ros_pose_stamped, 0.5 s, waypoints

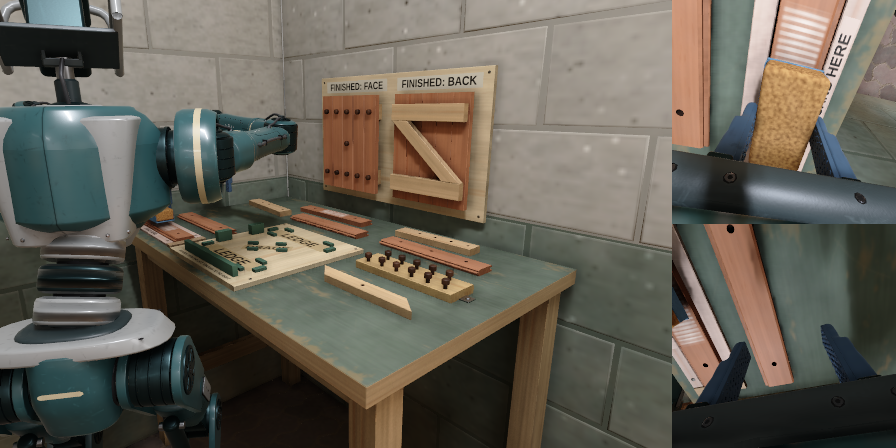R 551 -197 112, 0 0 -100, 50 -86 0, 72. L 541 -24 57, 0 1 -100, -50 87 1, 51. Base. Camera -855 -307 361, 95 -18 -26, -19 -98 -1
right_pose: {position: {x: 0.5514, y: -0.1969, z: 0.1120}, orientation: {x: -0.965, y: -0.261, z: 0.000, w: 0.002}}
right_gripper: {position: 0.0722}
left_pose: {position: {x: 0.5413, y: -0.0235, z: 0.0569}, orientation: {x: -0.260, y: 0.966, z: 0.003, w: 0.001}}
left_gripper: {position: 0.0509}
base: {forward: 0.0000, left: 0.0000, turn_left: 0.000}

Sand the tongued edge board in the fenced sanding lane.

right_pose: {position: {x: 0.5510, y: -0.1965, z: 0.1121}, orientation: {x: -0.966, y: -0.258, z: 0.003, w: 0.000}}
left_pose: {position: {x: 0.5412, y: -0.0239, z: 0.0387}, orientation: {x: -0.260, y: 0.966, z: 0.001, w: 0.003}}
left_gripper: {position: 0.0411}
base: {forward: -0.0001, left: -0.0001, turn_left: 0.000}
